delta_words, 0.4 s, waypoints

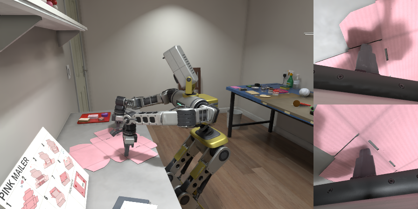R -276 573 1269, -17 98 -13, 22 -9 -97, 0. L -175 573 989, -17 98 5, -23 -9 97, 0. Base. Camera 1390, -1 29 96, 100 2 0

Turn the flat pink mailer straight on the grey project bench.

R right 4 up 36 away 13 tipaway 2 tipright 1 open 29 L left 23 up 36 near 27 tipnear 1 open 29 B500500500
